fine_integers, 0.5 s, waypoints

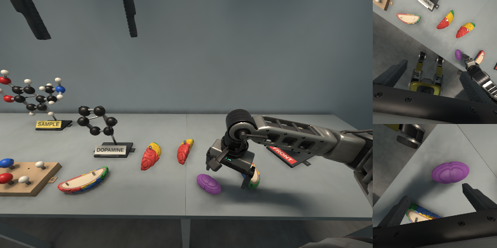R 315 -244 84, 0 -1 -100, 81 58 0, 110. L 403 16 481, 0 0 -100, 0 -100 0, 110. Base. Camera 122 -31 487, 75 -29 -60, -36 -93 0
31510,-24352,8427,14385,27923,-91,11000,40344,1602,48145,31410,22,26,11000,0,0,0

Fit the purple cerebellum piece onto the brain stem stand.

33958,-19938,6246,15259,27484,22,11000,40322,1604,48147,31405,20,14,11000,-25,0,0
